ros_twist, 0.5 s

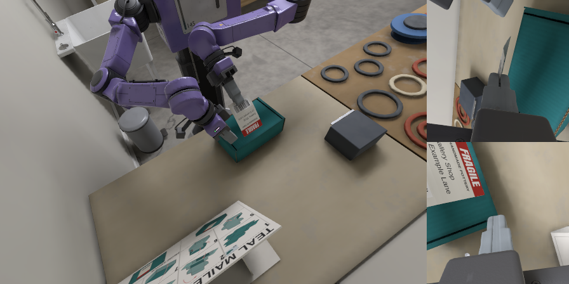R 606 -158 144, 20 40 -89, 98 -4 20, 0. L 523 -82 189, 76 10 -64, -64 -8 -77, 0. Base. Camera 927 -290 653, -55 13 -83, 44 88 -15

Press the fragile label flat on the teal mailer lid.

right_twist: {linear: {x: -0.010, y: 0.068, z: -0.009}, angular: {x: 0.00, y: 0.00, z: 0.00}}
right_gripper: {position: 0.000}
left_twist: {linear: {x: -0.018, y: -0.002, z: -0.074}, angular: {x: 0.00, y: 0.00, z: 0.02}}
left_gripper: {position: 0.000}
cmd_vel: {linear: {x: 0.000, y: 0.000}, angular: {z: 0.000}}
